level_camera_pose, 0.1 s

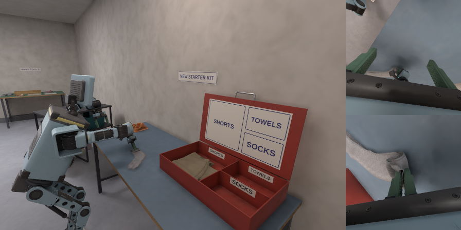R -340 720 1454, 40 84 -37, -49 54 69, 6. L -664 529 1578, 29 95 -13, 43 -1 90, 110. Base. Camera 1561, 0 26 97, 100 -1 0
R415680614540584463451554569006 L334632645529595487543499590110 B500500500

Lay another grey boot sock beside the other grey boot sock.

R415681613539584463451553569005
